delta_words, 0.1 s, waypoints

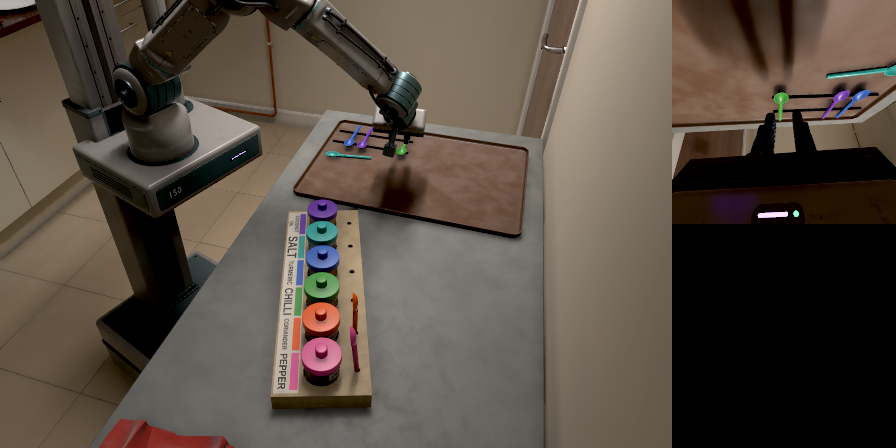R 146 602 1057, 12 78 62, -98 -1 21, 20. Base. Camera 679, 0 63 77, 100 1 0

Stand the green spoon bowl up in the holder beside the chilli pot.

R right 17 down 16 away 58 tipaway 5 cw 6 tipright 2 B500500500
